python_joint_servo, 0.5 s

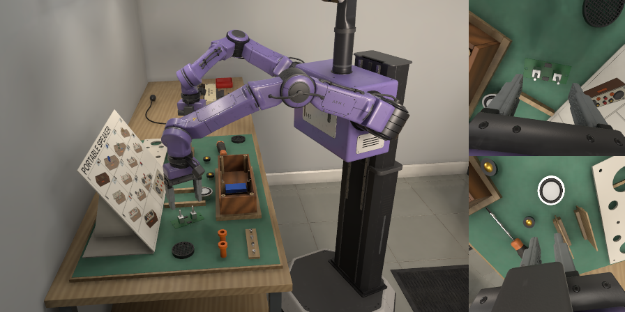R joints 131 55 50 106 -41 -95 14, 489 -268 134, 0 1 -100, 83 -56 0, 24. L joints 120 -14 6 52 24 -79 -47, 635 88 85, 0 0 -100, 100 10 0, 72. Torso joints 689. Base. Camera 871 1084 732, -33 -83 -45, -92 39 -4
right.servo_j([2.290, 0.954, 0.868, 1.858, -0.710, -1.651, 0.253])
right.gripper.move(0.024)
left.servo_j([2.093, -0.252, 0.109, 0.911, 0.424, -1.375, -0.826])
left.gripper.move(0.072)
torso.move(0.689)
base.move(0.000, 0.000, 0.000)

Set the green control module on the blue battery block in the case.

right.servo_j([2.209, 1.063, 0.875, 1.813, -0.808, -1.665, -0.096])
left.servo_j([2.094, -0.252, 0.108, 0.912, 0.423, -1.374, -0.826])
